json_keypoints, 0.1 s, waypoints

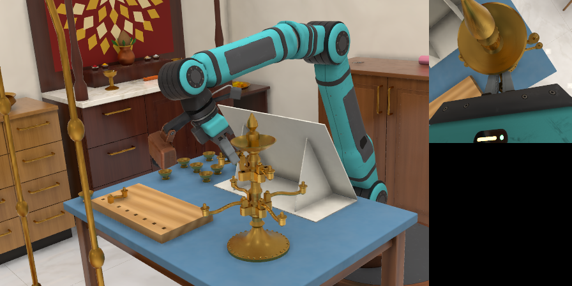R 636 362 245, -47 -3 -88, -6 100 -1, 8. Base. Camera 1002 1486 642, -27 -92 -29, -95 30 -7
{"arm": {"points": [692.5, 365.5, 351.1, 637.0, 347.5, 245.3, 635.4, 375.9, 245.1]}, "base": [0.0, 0.0, 0.000]}

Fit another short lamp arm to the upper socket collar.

{"arm": {"points": [691.6, 369.2, 351.4, 635.8, 354.1, 245.7, 634.4, 374.5, 245.5]}}
